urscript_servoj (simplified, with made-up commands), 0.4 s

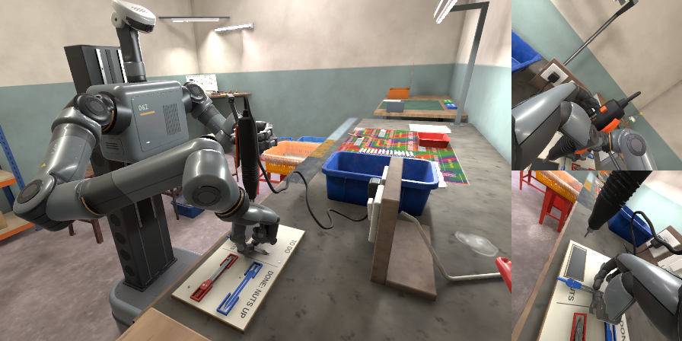R joints 33 53 -18 95 83 -80 -38, 604 -263 11, 0 -2 -100, 42 91 -2, 0, tips 17 34 108, 24 52 109, 6 45 64, -14 43 57. L joints 36 20 -49 113 -7 -35 135, 549 -165 220, 14 -99 -2, -99 -14 0, 40, tips 16 -18 124, 26 -75 124, 6 -75 125, -13 -39 59. Torso joints 501. Base. Camera 816 -664 370, -42 83 -37, 90 43 -5
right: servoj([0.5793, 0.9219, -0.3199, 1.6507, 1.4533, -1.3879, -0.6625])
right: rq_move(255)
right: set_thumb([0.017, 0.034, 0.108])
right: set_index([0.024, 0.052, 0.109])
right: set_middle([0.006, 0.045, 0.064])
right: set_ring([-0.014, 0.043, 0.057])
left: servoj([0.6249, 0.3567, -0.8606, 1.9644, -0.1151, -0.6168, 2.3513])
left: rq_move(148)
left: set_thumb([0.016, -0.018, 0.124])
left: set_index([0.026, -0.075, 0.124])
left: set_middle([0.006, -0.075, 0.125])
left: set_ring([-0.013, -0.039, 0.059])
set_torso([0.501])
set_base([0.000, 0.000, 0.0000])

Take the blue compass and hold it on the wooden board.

right: servoj([0.5641, 0.9305, -0.3137, 1.6865, 1.3927, -1.3445, -0.5311])
right: set_thumb([0.018, 0.043, 0.104])
right: set_index([0.024, 0.048, 0.108])
right: set_middle([0.006, 0.045, 0.065])
right: set_ring([-0.013, 0.043, 0.057])
left: servoj([0.6248, 0.3570, -0.8600, 1.9658, -0.1161, -0.6162, 2.3517])
left: rq_move(188)
left: set_thumb([0.019, -0.036, 0.121])
left: set_index([0.025, -0.065, 0.123])
left: set_middle([0.006, -0.067, 0.123])
left: set_ring([-0.013, -0.039, 0.058])
